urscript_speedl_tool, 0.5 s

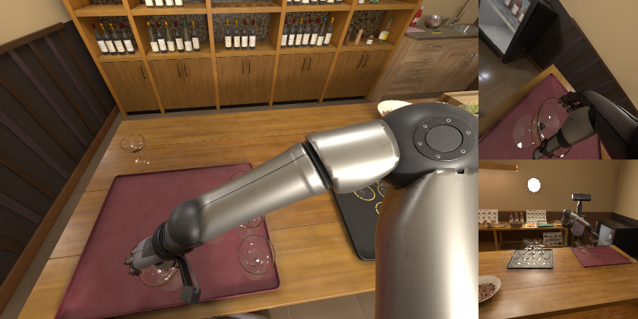R -169 446 105, 0 100 0, -100 0 -8, 81, tips 9 -8 104, 18 86 104, 3 88 103, -11 86 101. Base. Camera 1499, 0 72 69, 100 0 0

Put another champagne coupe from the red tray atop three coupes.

speedl(in_tool([0.001, 0.000, -0.203, 0.00, 0.00, 0.00]), a=5)
rq_move(41)
set_thumb([0.000, 0.000, 0.000])
set_index([0.000, 0.000, 0.000])
set_middle([0.000, 0.000, 0.000])
set_ring([0.000, 0.000, 0.000])
set_base([0.000, 0.000, 0.000])
